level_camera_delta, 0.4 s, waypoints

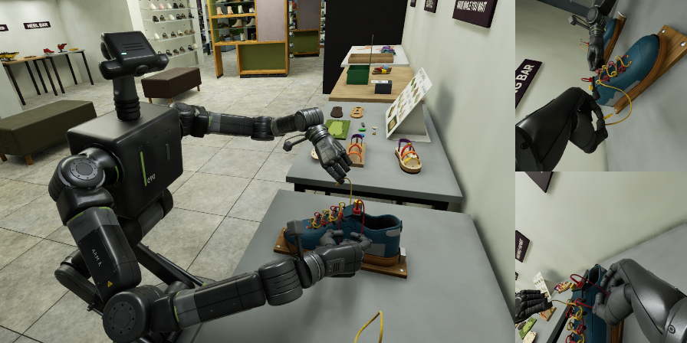R 177 470 551, 33 18 93, 94 0 -33, 4, tips 17 33 106, 18 61 108, 7 43 74, -10 41 66, -22 39 60. L 223 462 765, 57 79 -22, 15 16 97, 0, tips 17 -39 106, 19 -52 108, 7 -45 62, -10 -42 56, -22 -42 51. Base. Camera 607, -3 47 88, 100 6 0

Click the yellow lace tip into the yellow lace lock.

R500500500500500500499t500500500i500500500m500500499r500500500l500500500 L514462460489519455500t502489494i502510494m500500500r500500500l500500500
